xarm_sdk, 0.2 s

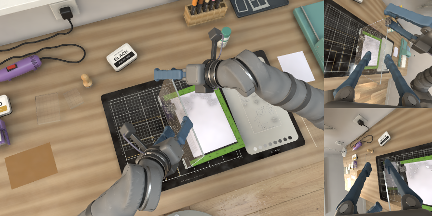R 593 -261 989, 62 32 -72, -25 -79 -56, 44. L 459 -191 985, 29 -67 -69, -24 -75 62, 44. Camera 345 -25 1768, 22 -20 -95, -61 -79 3
right.set_servo_cartesian([593.0, -261.5, 989.1, -141.9, -24.2, -35.4])
right.set_gripper_position(302)
left.set_servo_cartesian([459.1, -191.3, 984.8, 137.9, -21.7, 1.0])
left.set_gripper_position(302)

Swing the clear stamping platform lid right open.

right.set_servo_cartesian([611.9, -200.6, 987.8, -146.6, -25.6, -33.4])
left.set_servo_cartesian([470.8, -153.3, 973.7, 136.7, -21.5, 1.4])
